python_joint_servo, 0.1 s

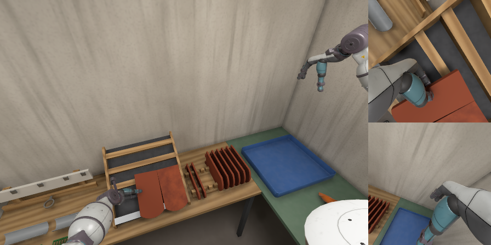R joints 122 52 -68 81 -101 98 -154, 721 -381 763, 0 0 -100, 100 0 0, 119, tips 21 -14 152, 30 130 154, 6 130 155. L joints 85 82 -102 85 117 -34 79, 647 582 156, 38 -80 -46, -31 -58 75, 5, tips 19 -45 151, 26 -71 155, 4 -71 156. Torso joints 555. Base. Camera -30 324 1182, 79 -7 -61, -13 -99 -5
right.servo_j([2.122, 0.903, -1.193, 1.409, -1.762, 1.703, -2.681])
right.gripper.move(0.119)
right.move_thumb(0.021, -0.014, 0.152)
right.move_index(0.030, 0.130, 0.154)
right.move_middle(0.006, 0.130, 0.155)
left.servo_j([1.492, 1.429, -1.786, 1.492, 2.045, -0.599, 1.377])
left.gripper.move(0.005)
left.move_thumb(0.019, -0.045, 0.151)
left.move_index(0.026, -0.071, 0.155)
left.move_middle(0.004, -0.071, 0.156)
torso.move(0.555)
base.move(0.000, 0.000, 0.000)

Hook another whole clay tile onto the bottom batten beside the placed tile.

right.servo_j([2.121, 0.903, -1.193, 1.408, -1.762, 1.702, -2.682])
left.servo_j([1.497, 1.428, -1.789, 1.497, 2.019, -0.599, 1.407])
left.gripper.move(0.000)
left.move_thumb(0.025, -0.067, 0.144)
left.move_index(0.029, -0.048, 0.145)
left.move_middle(0.006, -0.056, 0.149)
